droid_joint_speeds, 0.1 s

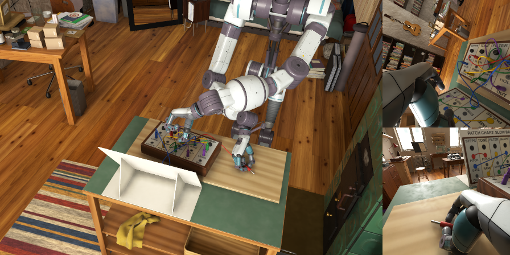R joints 31 10 -42 93 -7 -60 87, 708 90 812, 26 50 -83, 89 -46 0, 3, tips 25 40 133, 27 73 135, 9 54 93. L joints 86 -2 -70 40 99 -58 -94, 882 -234 1051, 46 -20 -87, 40 92 0, 35, tips 23 -20 140, 23 -96 141, 9 -54 93. Torso joints 554. Base. Camera 1869 211 2044, -71 -26 -66, -38 92 4

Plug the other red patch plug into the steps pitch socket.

[0.00, 0.00, 0.00, 0.00, 0.00, 0.00, 0.00, 1.00, 0.004, 0.015, 0.000, 0.000, 0.013, 0.000, 0.000, 0.000, 0.000, 0.00, 0.00, 0.00, -0.01, 0.00, 0.00, -0.01, 0.70, 0.000, 0.000, 0.000, 0.000, 0.000, 0.000, 0.000, 0.000, 0.000, 0.000, 0.000, 0.000, 0.00]
